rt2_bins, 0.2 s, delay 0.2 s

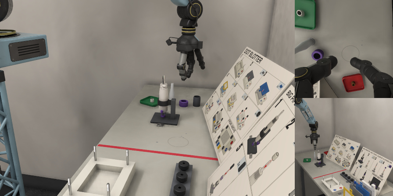R 629 -468 936, 0 0 -100, 100 -5 0, 27, tips 0 -26 175, 30 124 158, 0 24 178, -30 125 157. Base. Camera -500 -879 1250, 83 45 -34, 48 -88 0

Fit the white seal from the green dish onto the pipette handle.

0 103 154 128 126 129 149 209 128 128 128 128 128 128 128 128 128 128 128 128 128 128 128
